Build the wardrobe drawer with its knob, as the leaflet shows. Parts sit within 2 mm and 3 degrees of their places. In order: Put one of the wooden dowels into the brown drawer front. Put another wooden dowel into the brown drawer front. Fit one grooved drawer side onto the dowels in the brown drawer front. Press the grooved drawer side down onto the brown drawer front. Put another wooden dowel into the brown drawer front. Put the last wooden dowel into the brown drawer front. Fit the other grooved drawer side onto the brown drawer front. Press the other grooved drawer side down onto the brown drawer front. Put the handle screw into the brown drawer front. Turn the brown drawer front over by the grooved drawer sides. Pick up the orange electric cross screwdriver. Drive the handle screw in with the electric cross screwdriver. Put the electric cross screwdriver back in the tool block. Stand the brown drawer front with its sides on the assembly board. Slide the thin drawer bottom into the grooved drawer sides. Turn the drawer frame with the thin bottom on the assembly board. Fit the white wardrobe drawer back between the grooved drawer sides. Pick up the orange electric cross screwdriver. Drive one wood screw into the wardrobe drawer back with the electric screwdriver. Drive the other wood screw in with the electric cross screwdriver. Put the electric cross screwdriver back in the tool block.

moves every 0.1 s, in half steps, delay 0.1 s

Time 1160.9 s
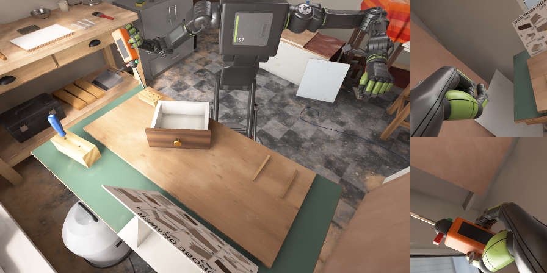C548 R432595454488486402591458495036t514521624i524572625m506572625r490543556l478542551e448646556 L644622408485587453526549583000t535435602i521458564m505460564r490463559l478462554e691594519

R505540582524500522500
R503538576526502520500
R503534570526502518500
R503532566528504518500
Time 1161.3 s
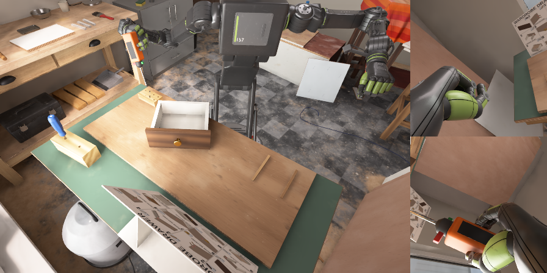C548 R433606472488502401597477488036t516521624i524572625m506572625r490543556l478542551e455642571 L644622408485587453526549583000t535435602i521458564m505460564r490463559l478462554e691594519

R503534564528504518500e530488538
R503534564528504516500e530502524
R503536560526504514500e530506516
R503538546522502512500e528514506
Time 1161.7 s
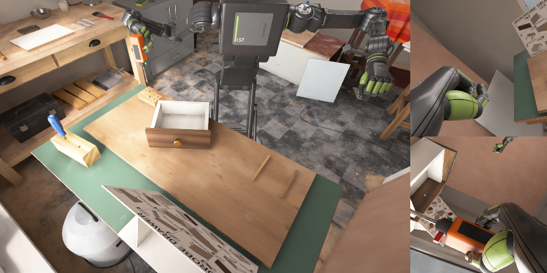C548 R434614487483521404598494481036t516521624i524572625m506572625r490543556l478542551e462639580 L644622408485587453526549583000t535435602i521458564m505460564r490463559l478462554e691594519

R502540530514502508500e526514504
R500542512508500504500e522514504
R502540504
R500530500500500500500
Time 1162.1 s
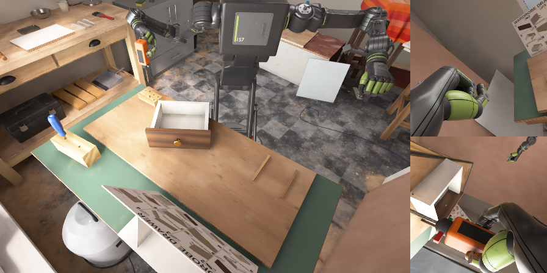C548 R434625495480531407598504480036t516521624i524572625m506572625r490543556l478542551e469643582 L644622408485587453526549583000t535435602i521458564m505460564r490463559l478462554e691594519

R500518498
R500508498
hold
R500498498
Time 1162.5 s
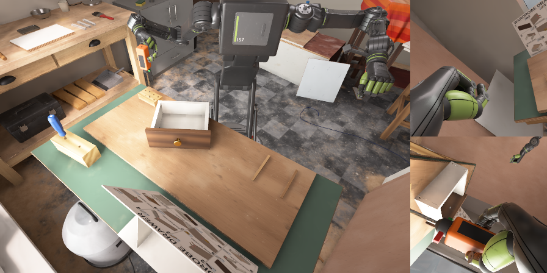C548 R434629495479531407598503480036t516521624i524572625m506572625r490543556l478542551e471644582 L644622408485587453526549583000t535435602i521458564m505460564r490463559l478462554e691594519

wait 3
R500498496
hold
hold
R498498498
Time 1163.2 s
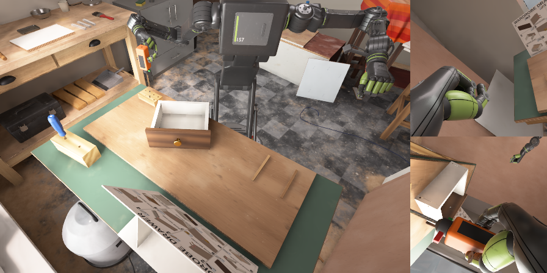C548 R434629495480531407598503480036t516521624i524572625m506572625r490543556l478542551e470644582 L644622408485587453526549583000t535435602i521458564m505460564r490463559l478462554e691594519

hold
R500498498
R500500498
R500504500
R498512500496500498500
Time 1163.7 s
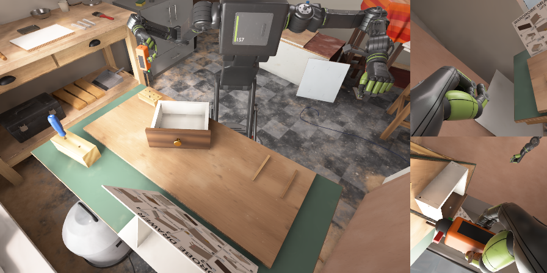C548 R434630494480531407598503480036t516521624i524572625m506572625r490543556l478542551e470644581 L644622408485587453526549583000t535435602i521458564m505460564r490463559l478462554e691594519

R496518500494500498500
R494518500494500498500
R496512500496500498500
R498506500
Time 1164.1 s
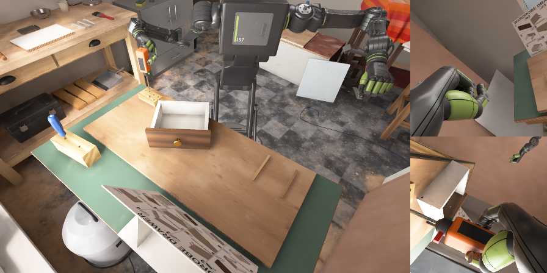C548 R433633495480528406598501479036t516521624i524572625m506572625r490543556l478542551e472647580 L644622408485587453526549583000t535435602i521458564m505460564r490463559l478462554e691594519

R500502500
hold
hold
hold
hold
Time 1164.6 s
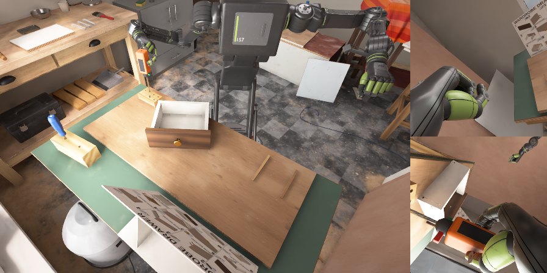C548 R433634495480527406598501479036t516521624i524572625m506572625r490543556l478542551e473648580 L644622408485587453526549583000t535435602i521458564m505460564r490463559l478462554e691594519

R500500500
R500502500
R500504500498500498500
R500504500
R500504500500500500500
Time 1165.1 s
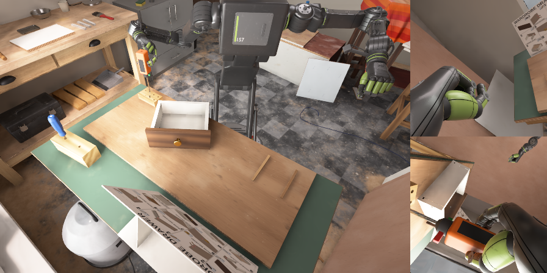C548 R433635495480527406598500479036t516521624i524572625m506572625r490543556l478542551e474648580 L644622408485587453526549583000t535435602i521458564m505460564r490463559l478462554e691594519

R500504500
R500504498
hold
hold
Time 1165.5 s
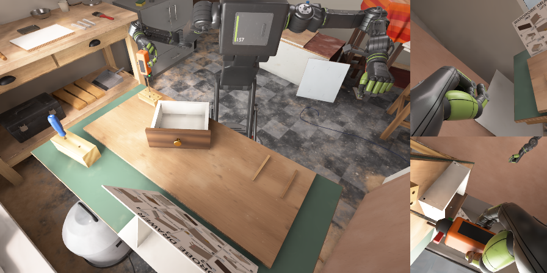C548 R433636495480527406598500479036t515521624i524572625m506572625r490543556l478542551e474648580 L644622408485587453526549583000t535435602i521458564m505460564r490463559l478462554e691594519

R498498498
R498496500
R498492500
R500486498
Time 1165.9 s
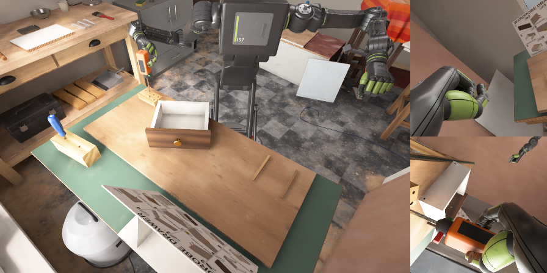C548 R433636495480527406598500479036t516521624i524572625m506572625r490543556l478542551e474648580 L644622408485587453526549583000t535435602i521458564m505460564r490463559l478462554e691594519

R500482498
R500478500
R500474500
R500472500t504546478m499479492
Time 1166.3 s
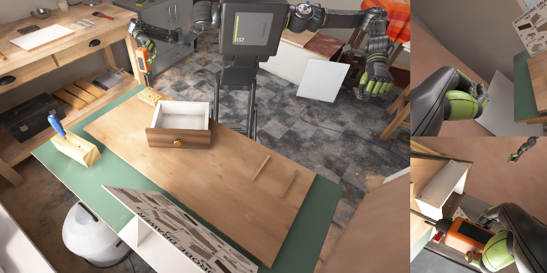C548 R433632495480527406598500479036t516521624i524572625m506572625r490543556l478542551e473647580 L644622408485587453526549583000t535435602i521458564m505460564r490463559l478462554e691594519

R500470498
R500472498
R500478500
R498484500
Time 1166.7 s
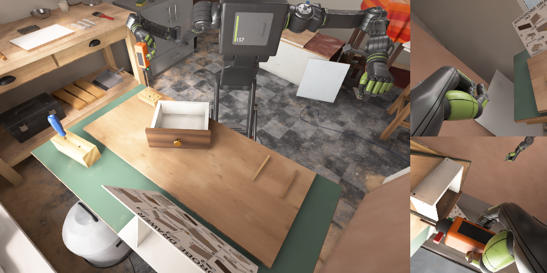C548 R433626495480527406598500479036t515522624i524572625m506572625r490543556l478542551e470645581 L644622408485587453526549583000t535435602i521458564m505460564r490463559l478462554e691594519

hold
hold
hold
R500488498
R502478500
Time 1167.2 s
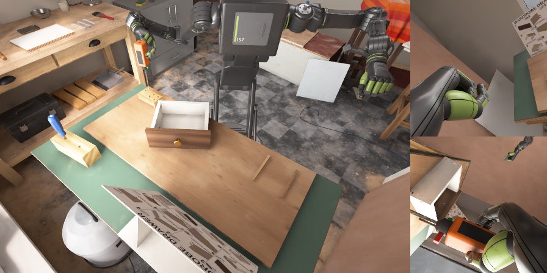C548 R433625496480527406598500480036t515522624i524572625m506572625r490543556l478542551e469644581 L644622408485587453526549583000t535435602i521458564m505460564r490463559l478462554e691594519

R500466500
R500458500
R500462500
R500472498
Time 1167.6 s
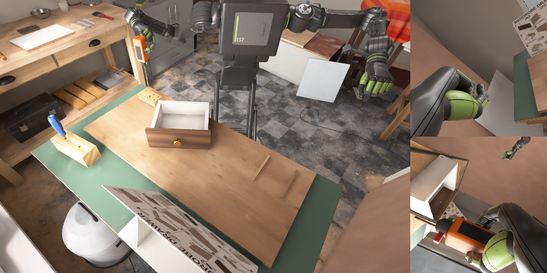C548 R433618496480527406598500480036t515522624i524572625m506572625r490543556l478542551e466641582 L644622408485587453526549583000t535435602i521458564m505460564r490463559l478462554e691594519

R500484498
hold
hold
B499501499
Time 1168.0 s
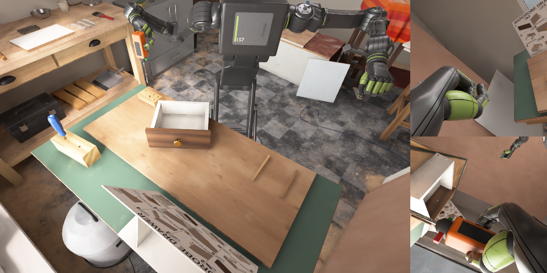C548 R433615496480527406598500480036t515522624i524572625m506572625r490543556l478542551e465640582 L644622408485587453526549583000t535435602i521458564m505460564r490463559l478462554e691594519

B492505490
B480513474
B468521458
B461525450
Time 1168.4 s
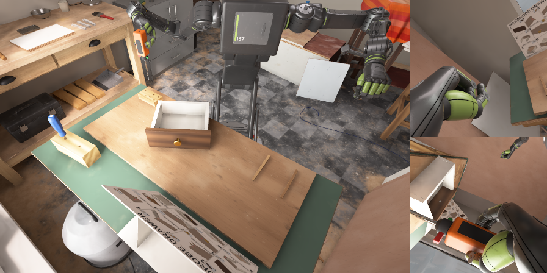C548 R433616506476528407597500474036t515522624i524572625m506572625r490543556l478542551e469640589 L640623407483587454530549582000t535435602i521458564m505460564r490463559l478462554e693594518

B461525451
B469520460
B481512475
hold
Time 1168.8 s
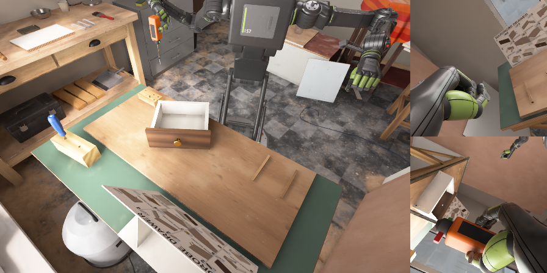C548 R444614542463526411592500461036t515522624i524572625m507572625r490543556l478542551e489640617 L636622416476587456541550577000t535435602i521458564m505460564r490463559l478462554e701594514

hold
hold
hold
hold
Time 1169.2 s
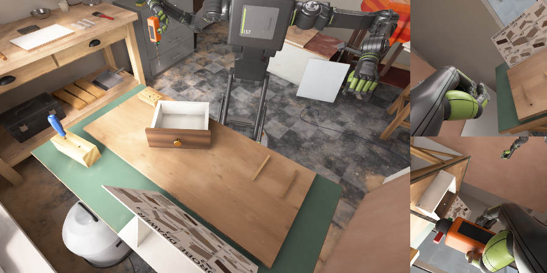C548 R442615539463528411592500461036t515522624i524572625m507572625r490543556l478542551e490639619 L632623412477587457541549577000t535435602i521458564m505460564r490463559l478462554e701595512

hold
hold
hold
hold
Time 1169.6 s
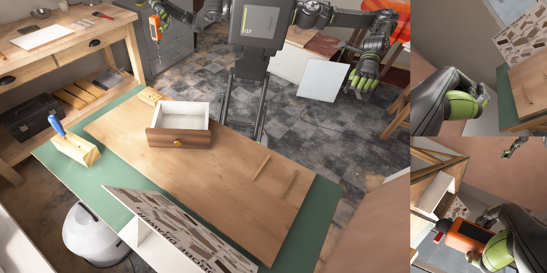C548 R443615541463527411592500461036t515522624i524572625m507572625r490543556l478542551e491640619 L634622414477587457541549577000t535435602i521458564m505460564r490463559l478462554e701594513

hold
R504496500498498496500 L496500496500502500500
R510496500496494490500 L492500490502504500500
R518496496492490484500 L484504482504506500500
